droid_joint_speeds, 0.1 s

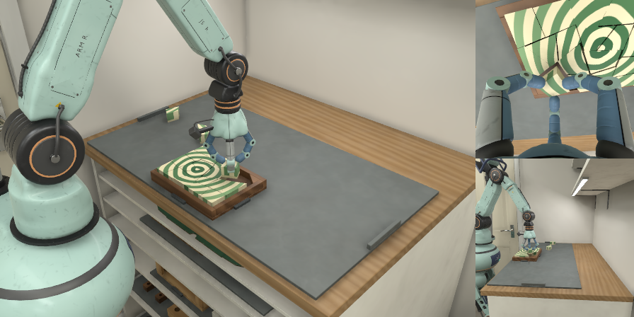R joints 7 20 123 0 32 -57, 391 -54 960, -1 -1 -100, 64 77 -2, 31, tips 0 -25 133, 19 10 133, -21 12 133. Torso joints 313. Base. Camera -273 -810 1592, 57 63 -52, 73 -68 -3

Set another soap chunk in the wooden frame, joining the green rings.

[0.00, 0.02, 0.02, 0.00, -0.04, 0.00, 0.89, 0.000, 0.000, 0.000, 0.000, 0.000, 0.000, 0.000, 0.000, 0.000, 0.000, 0.000, 0.000, 0.00]
